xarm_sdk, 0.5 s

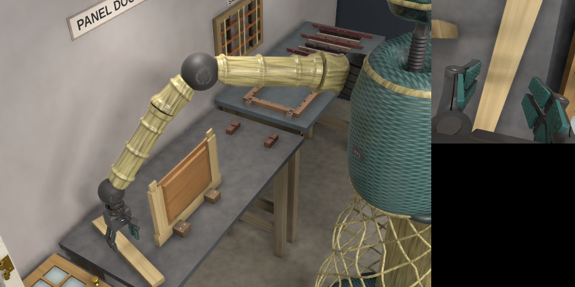R 915 -293 72, 1 0 -100, 94 34 1, 74. Base. Camera 965 976 1397, -25 -75 -61, -93 36 -7
arm.set_servo_cartesian([914.9, -293.1, 71.9, 179.7, 0.2, 109.6])
arm.set_gripper_position(565)
base.move(0.0, 0.0, 0.0)

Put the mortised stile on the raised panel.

arm.set_servo_cartesian([913.8, -292.3, 59.9, 179.4, 0.2, 109.6])
